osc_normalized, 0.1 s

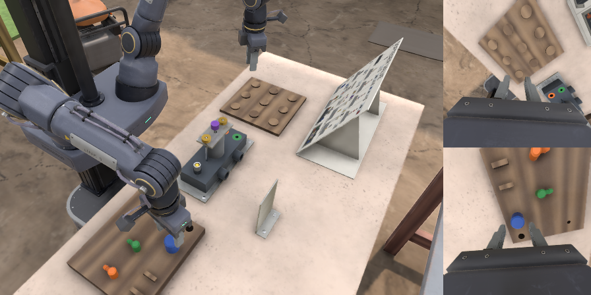R 586 -303 93, 0 0 -100, -99 17 0, 49. L 459 286 176, 0 0 -100, 72 -70 0, 31. Base. Camera 890 -570 806, -36 57 -73, 84 54 1

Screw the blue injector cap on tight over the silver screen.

[-0.003, 0.003, -0.018, 0.000, 0.000, 0.000, 0.11, 0.000, 0.000, 0.000, 0.000, 0.000, 0.000, 0.44, 0.000, 0.000, 0.000]
